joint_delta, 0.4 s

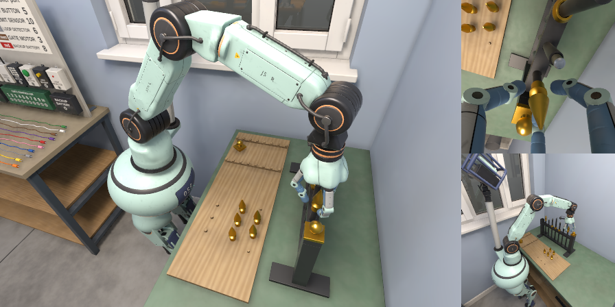R joints 15 26 79 1 66 -7, 543 -149 295, 6 -2 -100, 99 -16 6, 38, tips 0 -27 146, 23 13 146, -24 14 147. Torso joints 304. Base. Camera 488 -555 787, -27 70 -67, 95 32 -5

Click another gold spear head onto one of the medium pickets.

R500493481500526500498t500500500i499500500m501500500 B500500500
